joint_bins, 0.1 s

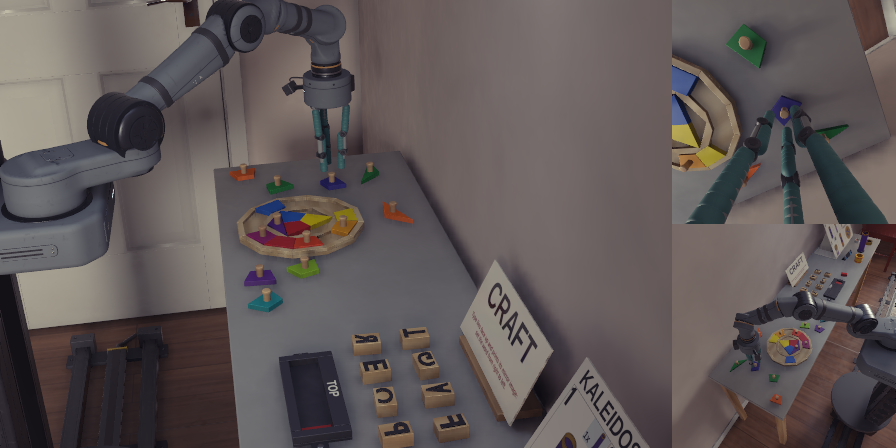R joints -22 -15 58 53 -23 80 4, 598 357 57, 0 0 -100, -18 98 0, 30. Torso joints 668. Base. Camera 361 -1575 872, 11 89 -44, 99 -15 -4

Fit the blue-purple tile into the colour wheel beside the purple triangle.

129 127 130 130 130 123 130 45 128 128 128 128
